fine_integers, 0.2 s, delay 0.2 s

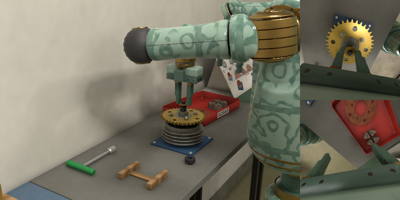R 357 -295 1052, 0 0 -100, 87 -50 0, 110. L 388 4 990, 0 0 -100, -100 1 0, 29. Base. Camera -196 1081 1402, 53 -79 -32, -83 -56 0
35680,-29479,105234,-27180,-15696,-24,11000,38753,364,98984,22145,-22262,69,2903,0,0,0

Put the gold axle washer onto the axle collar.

35679,-29468,105236,-27182,-15699,-25,11000,38757,402,98182,22141,-22266,72,2475,-2,0,1
